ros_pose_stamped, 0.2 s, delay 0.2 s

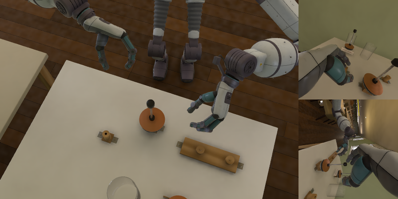R 621 -185 1097, 74 18 -64, -7 98 19, 60, tips 21 18 153, 33 98 154, 9 98 155. L 735 96 951, 22 -72 -66, -96 -29 -1, 36, tips 21 -29 153, 30 -86 154, 6 -86 154. Base. Camera 1139 17 2011, -40 -8 -92, -11 99 -4
right_pose: {position: {x: 0.6214, y: -0.1852, z: 1.0971}, orientation: {x: 0.009, y: 0.907, z: 0.103, w: 0.409}}
right_gripper: {position: 0.0600}
right_thumb: {thumb_x: 0.0211, thumb_y: 0.0177, thumb_z: 0.1528}
right_index: {index_x: 0.0334, index_y: 0.0979, index_z: 0.1545}
right_middle: {middle_x: 0.0093, middle_y: 0.0982, middle_z: 0.1548}
left_pose: {position: {x: 0.7354, y: 0.0956, z: 0.9513}, orientation: {x: 0.730, y: -0.545, z: 0.333, w: 0.243}}
left_gripper: {position: 0.0364}
left_thumb: {thumb_x: 0.0213, thumb_y: -0.0294, thumb_z: 0.1530}
left_index: {index_x: 0.0297, index_y: -0.0859, index_z: 0.1543}
left_middle: {middle_x: 0.0056, middle_y: -0.0864, middle_z: 0.1545}
base: {forward: 0.0000, left: 0.0000, turn_left: 0.000}

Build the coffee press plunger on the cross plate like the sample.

finished: true
